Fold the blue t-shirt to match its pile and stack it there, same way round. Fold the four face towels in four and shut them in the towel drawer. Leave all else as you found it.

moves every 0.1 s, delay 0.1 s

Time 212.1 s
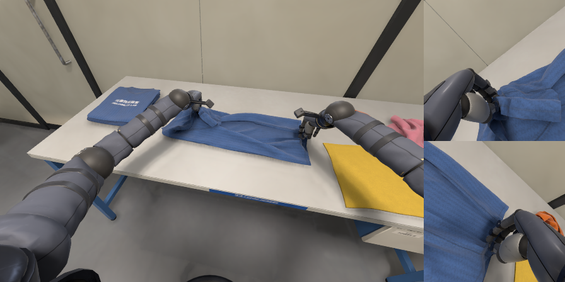C545 R597625381500600500520500598000t515546621i524555625m504556625r488551621l472553610e615574279 L486615417507594535481535408000t514455621i519443625m503445624r487450622l472447609e425590317 E512545

R503507508 L501518513503499500500
R502506506 L501515510502500499500
R501504504 L500511507
R502503503 L500508504501500500500
L500504502
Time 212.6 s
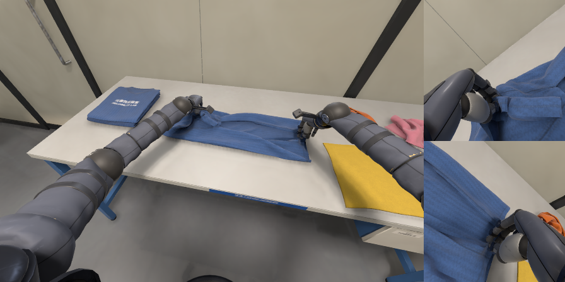C545 R598628385500600500520500598000t515546621i524555625m504556625r488551621l472553610e612575282 L486624423508592537482538409000t514455621i519443625m503445624r487450622l472447609e431592318 E512545

hold
hold
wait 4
R500500502501500500500 L500500500
R501500504502500499500
R502500507504500499500 L501501501
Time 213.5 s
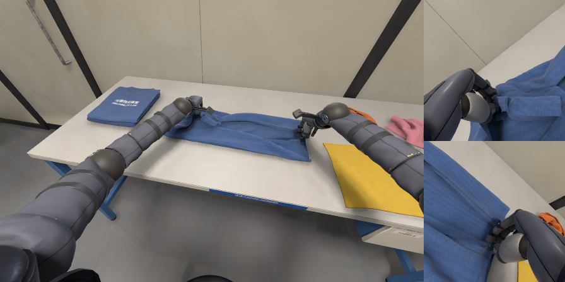C545 R599628386500600501520499598000t515546621i524555625m504556625r488551621l472553610e611575283 L486625424508592538482539410000t514455621i519443625m503445624r487450622l472447609e431592318 E512545

R503500509505500499500 L501502502
R503500511506500499500 L501502502
R504501512507500499500 L500502502
R504501513507500498500 L500503502
R504501513507500498500 L500503502
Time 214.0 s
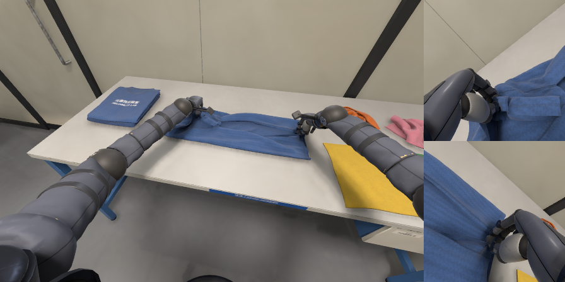C545 R600629392502599511519488597000t515546621i524555625m504556625r488551621l472553610e610576283 L486626425508592538482539410000t514455621i519443625m503445624r487450622l472447609e432592318 E512545

R503501514508500499500 L501503501
R504502514508500499500 L501503501
R504503513508500498500 L500503501
R503504512508500498500 L500503501
R503504511507500499500 L500502500
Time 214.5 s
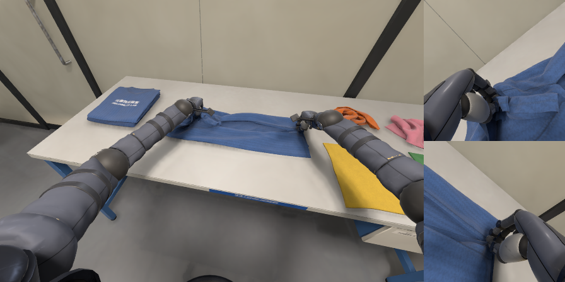C545 R602630400505597525519474595000t515546621i524554625m504556625r488551621l472553610e607578285 L486627426508592538482539410000t514455621i519443625m503445624r487450622l472447609e434592318 E512545

R503503509506500499500 L500502500
R502503507505500499500
R501502504503500499500 L500501500
R501501502
hold
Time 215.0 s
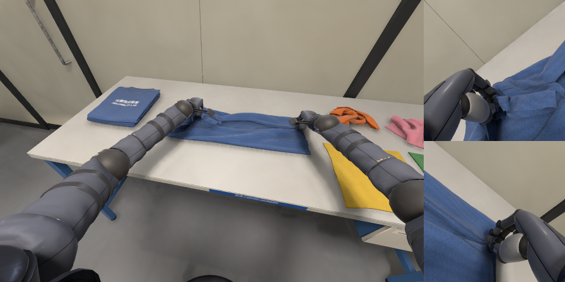C545 R603631404507594533518466592000t515546621i524554625m504556625r488551621l472553610e604581287 L487628426508592538482539410000t514455621i519443625m503445624r487450622l472447609e434593318 E512545

hold
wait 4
Rt504520490i496487494m500493497r500501500l500501500 L500500501t504480491i501517494m501506498r500499500l500499500
R500499501501501500500t502506498i497494498m500497499r500505500l500505500 L500499502t503493497i502509497m501501499r500495500l500495500
R501498502t501492502i498502500m500502500r500508500 L501499502501500500500t501506502i502500500m501497501r500493500l500494500
R500498501501500500500t502488503i499505501m501504501r500508500l500508500 L501499503t500510503i500497500m500495501r500493499l500495500
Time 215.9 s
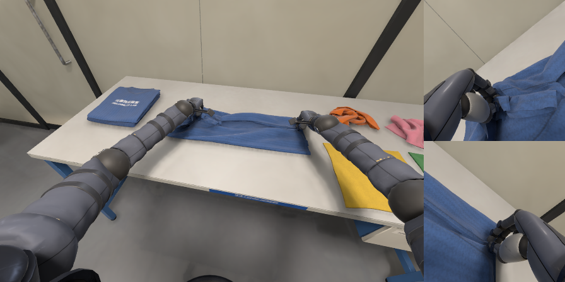C545 R604631404507594534519465592000t513546622i522555625m503556625r488552621l472554609e603581287 L487628426508592538482539410000t515456622i521443626m504445625r487448622l473446609e435592318 E512545

R500498501t502485502i499507500m501506500r500507500l500508500 L501499503t500514503i500494500m500493501r500492500l500494500
R500499501t501491501i500505500m500504500r500504500l500505500 L501498502t500509501i500496500m500496500r500495500l500495500
R500499501t500494500i500505500m500505500r500505500l500505500 L501499502t500506500i500495500m500495500r500494500l500493500
R500498501501500500500t500497500r500504500l500504500 L500499503t500502500i500498500m500498500r500497500
R500498501t500496500i500504500m500504500r500505500l500505500 L501498503t500504500i500495500m500495500r500495500l500494500
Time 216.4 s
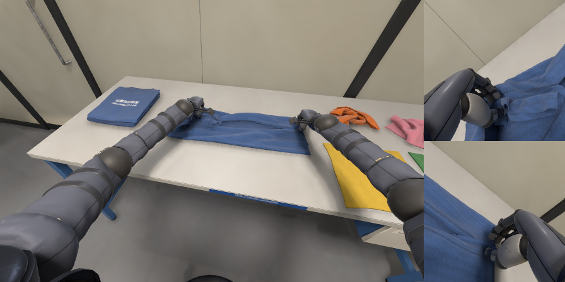C545 R604630405507594535519465592017t515531624i521562625m504562625r488562621l472564610e603580287 L487628428508592539482540410017t515470625i521438625m504438625r487437622l473436609e436592319 E512545

R501499501t500496500i500504500m500504500r500504500l500504500 L501498502501500500500t500503500i500497500m500497500r500497500
R500499501t500495500i500504500m500504500r500504500l501505500 L500499502t500505500i500495500m500495500r500495500l500495500
R500498501501500500500i500504500m500504500r500503500 L500500503t500503500i500497500m500497500r500497500l500497500
R500498502t500496500i500504500m500504500r500504500l500504500 L500499503t500505500i500495500m500495500r500495500l500496500
Rt500496500i500504500m500504500r500504500l500504500 L501499502t500503500i500497500m500497500r500497500
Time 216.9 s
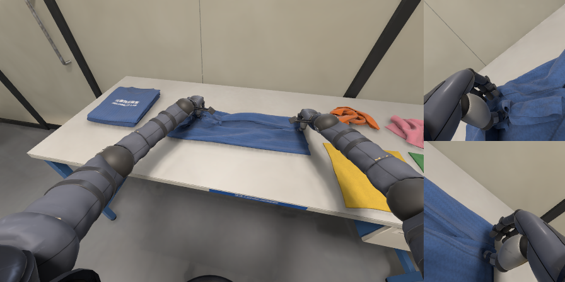C545 R604630406507593536518463591029t515525624i521569625m504569625r488569621l473571610e603580287 L487627429508592540482540410028t515475625i521432625m504431625r487431622l473429609e438591319 E512545

R500498501t500495500i500504500m500504500r500505500l500505500 L501499502t500505500i500495500m500495500r500495500l500495500
R500497501501500499500i500504500m500503500 L500498503501500499500t500503500i500497500m500497500r500497500l500497500
R500494500t500497500m500503500r500503500 L500495504t500504500i500497500m500497500r500497500l500497500e500495502
R500491499t500497500i500502500m500503500r500502500l500502500 L500492504502500500500t500503500i500497500m500497500r500498500l500497500e499494503
R501489499m500502500 L500490504503500500500m500498500r500498500
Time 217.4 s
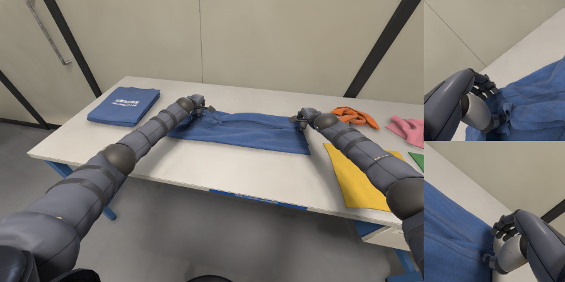C545 R604628406508593537518462591040t515519624i521575625m504575625r488575621l473577610e603580287 L488626431509591540482541411039t515480625i521426626m504426625r487425622l472424609e439589320 E512545

R501489499t500498500i500502500m500502500r500502500l500502500 L500491503t500502500i500498500m500498500r500498500l500498500
R501489499 L500491504502500499500
R501489498 L499491503
R503489491497500501500 L496488497499500500500
R507488484495500501500 L492485490497500501500
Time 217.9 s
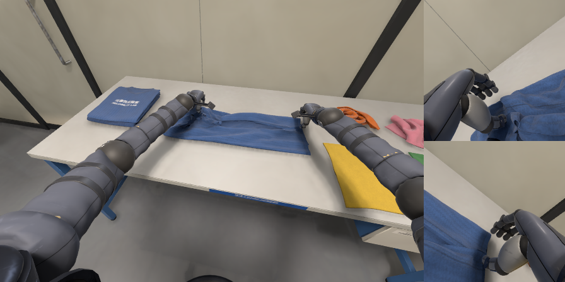C545 R604622406508593537518462591045t515517624i521577625m504577625r488578621l473579610e605577286 L488621433509589544482545412045t515483625i521423626m504423625r487423622l472421609e438588321 E512545

R508487481495500501500 L490485486495500501500
R507487481495500501500 L490486485494500501500
R508488482494500501500 L491485486494500501500
R508488482494500502500 L490486486494500502500
R508488482495499502500 L490486486495500501500
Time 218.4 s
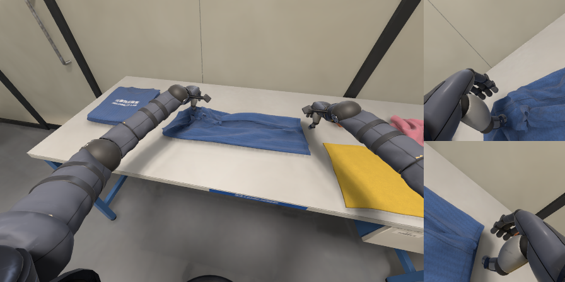C545 R608616396506596528519471594046t515517624i521577625m504577625r488578621l473579610e614573280 L483613426508593536482537409045t515483625i521423626m504423625r487423622l472421609e429586320 E512545

R508488481495499501500 L490485486495500501500
R508488481494500501500 L490485486494500501500
R507488483494500501500 L491486487494500501500
R504493490 L495492492
R501498497 L498497498
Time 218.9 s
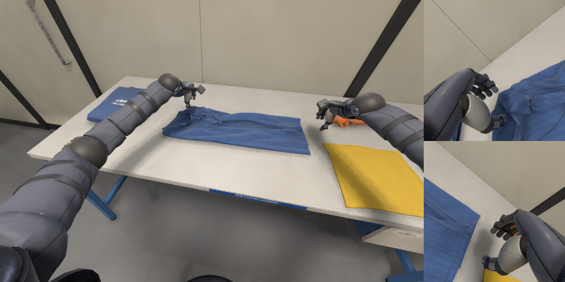C545 R613609386504598518519481596046t515517624i521577625m504578625r488578621l473579610e621568274 L477606418505596526481527406045t515483625i521423626m504423625r487423622l472421609e422582320 E512545

hold
hold
hold
B507500500
B519500500
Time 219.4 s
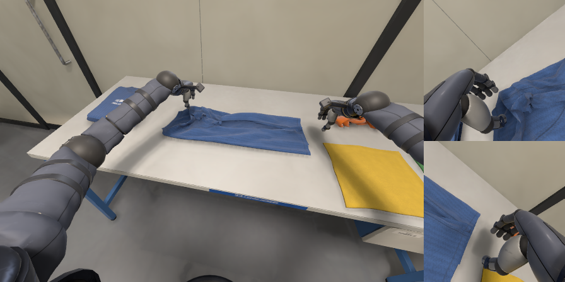C545 R613609385504598517519482597046t515517624i521577625m504578625r488578621l473579610e622568274 L477605418505597525481526405045t515483625i521423626m504423625r487423622l472421609e422582319 E512545

B532500500
B543500500
B551500500
B557500500
B560500500
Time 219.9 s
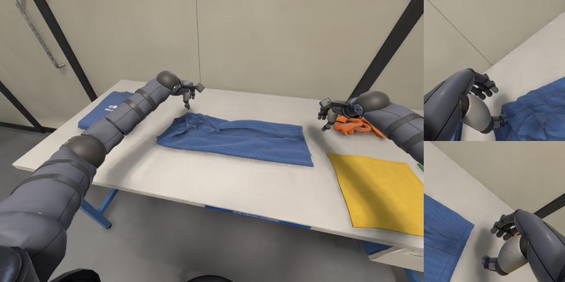C545 R613609385504598517519482597046t515517624i521577625m504578625r488578621l473579610e622568274 L477605418505597526481526405045t515483625i521423626m504423625r487423622l472421609e422582319 E512545

L500500500 B559500500
B556500500
B549500500
B540500500
B528500500
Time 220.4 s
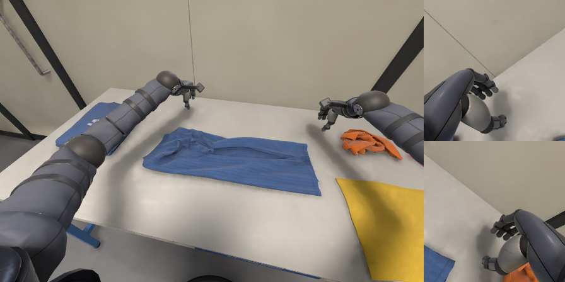C545 R613609385504598517519483597046t515517624i521577625m504578625r488578621l473579610e621568273 L477606417505597525481526405045t515483625i521423626m504423625r487423622l472421609e421582319 E512545

B515500500
B504500504
B500500516
B499500533
R497500502 L497501501 B500500549
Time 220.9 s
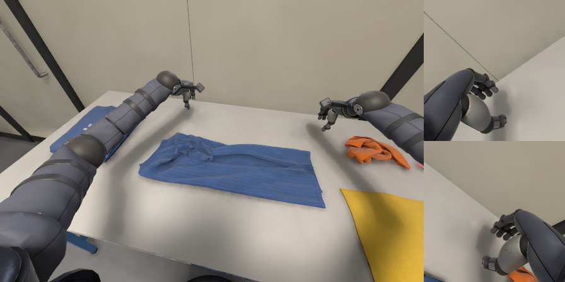C545 R613609385504598517519482597046t515517624i521577625m504578625r488578621l473579610e621568274 L477605418505597526481526405045t515483625i521423626m504423625r487423622l472421609e421582320 E512545

B500500560
R497499502 L497501500 B500500565
B500500566
B500500563
B500500555
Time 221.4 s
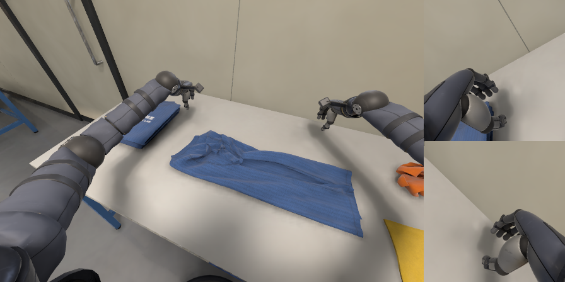C545 R612609385504598517519482597046t515517624i521577625m504578625r488578621l473579610e621568274 L476605417505597525481526405045t515483625i521423626m504423625r487423622l472421609e421582319 E512545

R501501500 B500500542
L502499500 B500500526
R502500498 B500500510
R503500497 L504499499
hold
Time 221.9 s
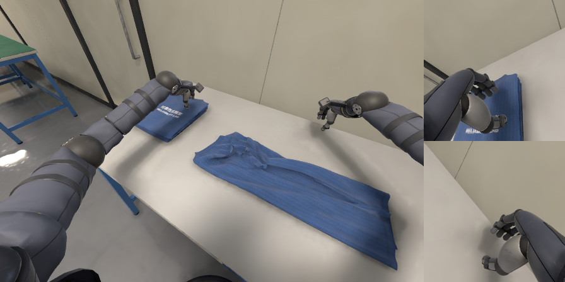C545 R613609385504598517519482597046t515517624i521577625m504578625r488578621l473579610e622568274 L477605417506597525481526405045t515483625i521423626m504423625r487423622l472421609e422582319 E512545

hold
hold
hold
L500499500
R501500500 L500499500
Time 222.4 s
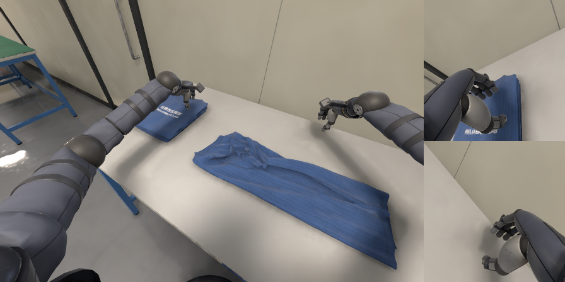C545 R613609385504598517519482597046t515517624i521577625m504578625r488578621l473579610e622568274 L477605417505597525481526405045t515483625i521423626m504423625r487423622l472421609e422582319 E512545

hold
hold
E497501
E478505
E448512
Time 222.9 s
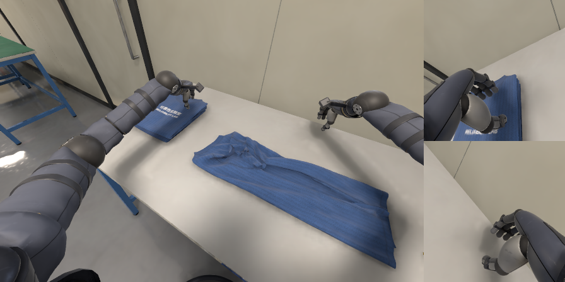C545 R612609386504598517518482597046t515517624i521577625m504578625r488578621l473579610e621568275 L475605417505597526482526405045t515483625i521423626m504423625r487423622l472421609e421582319 E512545

E417518
E399522
E401522
E424517
hold
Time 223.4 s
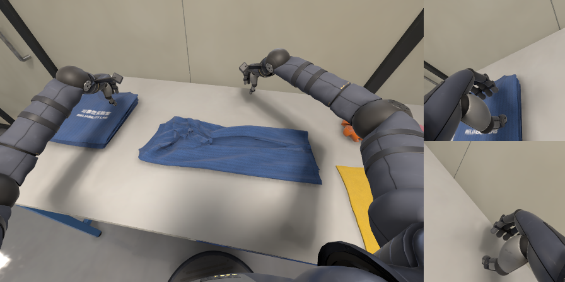C551 R533607419496598517475482595046t515517624i521577625m504578625r488578621l473579610e590566323 L397603389494597525525526407045t515483625i521423626m504423625r487423622l472421609e390580276 E486551

hold
hold
hold
hold
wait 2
R504500498500499500500 L504500501
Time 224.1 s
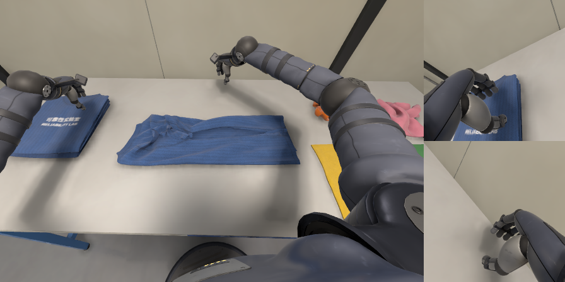C552 R514606422494598517465482592046t515517624i521577625m504578625r488578621l473579610e580566332 L381603377491597524534526410045t515483625i521423626m504423625r487423622l472421609e386579265 E480552

R509500495499497500500 L509500501499501500500t501498500i500501500r500501500l500501500
R515500492499494500500 L515500502498502499500t500499500m500501500
R519501489499492499500m500499500r500499500 L519500503497502499500t500498500i500503500m500503500r500503500l500502500
R524502487498491499500 L523502503496502499500t500495500m500502500r500502500l500502500
R526502486497490499500t500501500i500499500 L526503503496502499500t500497500i500503500m500503500r500503500l500502500
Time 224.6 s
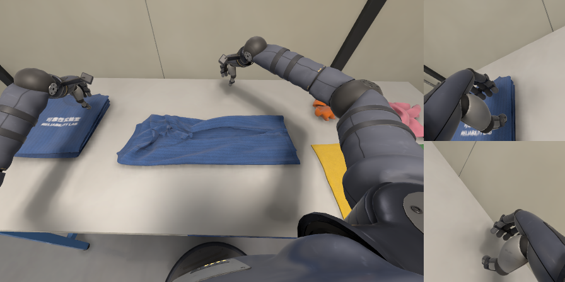C552 R520607419494599515457484589046t515517624i521577625m504577625r488578621l473579610e586565330 L387603378492597522533523408043t515482625i521424626m504424625r487424622l472422609e388579267 E480552

R521502489498492499500 L520502502497502499500t500495499i500503499l500502500
R512502493499495500500 L512501502t501490498i500506499m500504499l500502500
R503501494499495500500e507487498 L507502501499501499500t500501500i500501500m500501500
R503501495499495499500e507470499 L507502501i500498501
R509500497e507463499 L508501501499501500500
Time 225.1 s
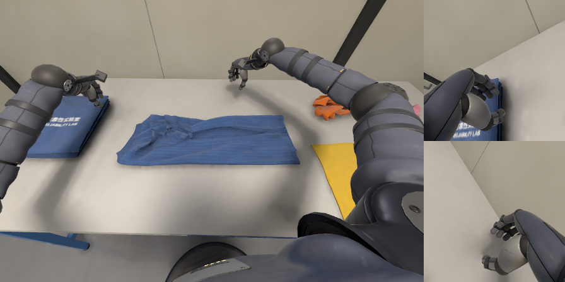C552 R528608413493599511445487583044t515517624i521576625m504577625r488577621l473579610e595563325 L396604379495598517530518406029t515473623i521430625m504428625r487427622l472425609e391580270 E480552

R509500498e504470500 L509501501499501500500i500499500
R505500499e500480500 L508502501499501500500e502500502
R501501499e499488500 L504501501
hold
hold
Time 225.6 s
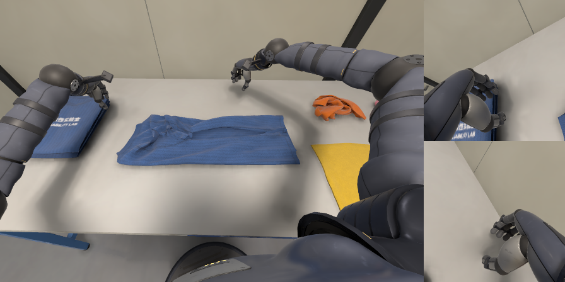C552 R531608412493599511444487582044t515517624i521576625m504577625r488577621l473579610e596549325 L400605380495599516529517406036t515479624i521428625m504428625r487427622l472425609e392579272 E480552

R500499500
hold
hold
L500500500 B500500496
B500500484
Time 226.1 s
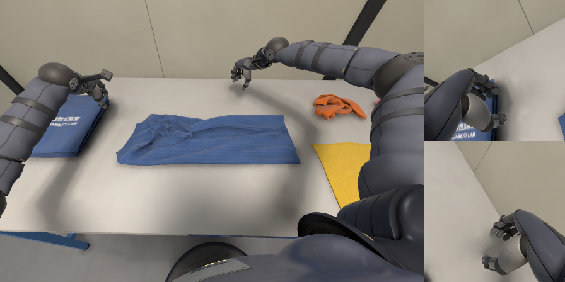C552 R531607412493599511444487582044t515517624i521576625m504577625r488577621l473579610e596548325 L400604380495599516529517406036t515479624i521428625m504428625r487427622l472425609e392579272 E480552

B500500468
R503500500 L503499500 B500500452
R504500500 L504499501 B500500441
B500500434
R501500499 B500500432
